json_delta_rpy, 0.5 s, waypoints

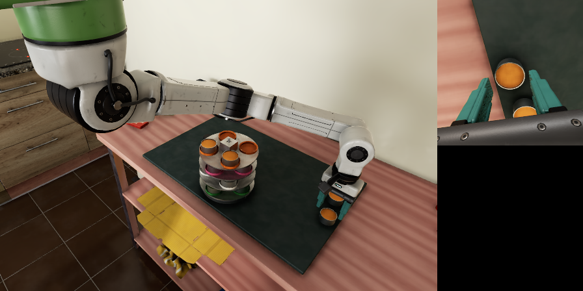R 794 -311 64, 0 1 -100, -3 100 1, 56. Base. Camera 165 -450 684, 58 55 -59, 70 -71 2

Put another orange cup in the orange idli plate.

{"arm": {"position": {"x": -0.1, "y": 1.1, "z": -20.2}, "rotation": {"roll": -0.2, "pitch": -0.2, "yaw": 0.0}}, "base": {"forward": 0.1, "left": 0.0, "turn_left": 0.0}}
